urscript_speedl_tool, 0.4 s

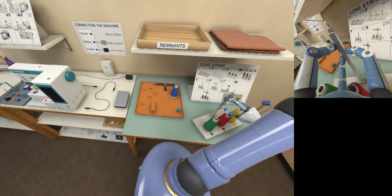R 469 465 370, -48 3 88, 50 83 24, 25, tips 0 -23 147, 9 9 144, -23 11 147. Base. Camera 1468, 0 77 64, 100 0 0

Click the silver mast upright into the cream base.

speedl(in_tool([0.004, -0.005, -0.029, 0.00, 0.00, 0.00]), a=5)
rq_move(183)
set_thumb([0.000, -0.020, -0.001])
set_index([0.031, 0.016, 0.006])
set_middle([-0.011, 0.010, 0.001])
set_base([0.000, 0.000, 0.000])
